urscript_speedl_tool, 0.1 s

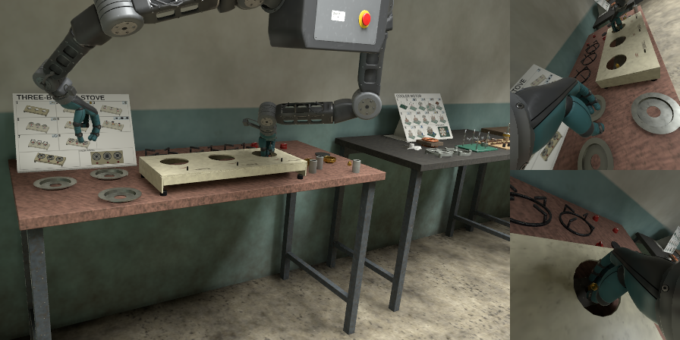R 63 436 1713, 0 100 1, 16 -1 99, 18, tips 15 30 124, 24 64 125, 6 63 125, -10 40 63. L -514 312 1360, 1 100 0, -47 0 -88, 27, tips 15 -26 125, 24 -68 125, 6 -68 125, -10 -40 66. Base. Camera 490, 2 27 96, 100 -6 0

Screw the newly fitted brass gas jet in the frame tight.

speedl(in_tool([0.006, 0.001, 0.002, 0.01, 0.01, -1.75]), a=5) # right
rq_move(207) # right
set_thumb([0.000, 0.000, 0.000]) # right
set_index([0.000, 0.000, 0.000]) # right
set_middle([0.000, 0.000, 0.000]) # right
set_ring([0.000, 0.000, 0.000]) # right
speedl(in_tool([0.000, 0.000, 0.000, 0.00, 0.00, 0.00]), a=5) # left
rq_move(183) # left
set_thumb([0.000, 0.000, 0.000]) # left
set_index([0.000, 0.000, 0.000]) # left
set_middle([0.000, 0.000, 0.000]) # left
set_ring([0.000, 0.000, 0.000]) # left
set_base([0.000, 0.000, 0.00])
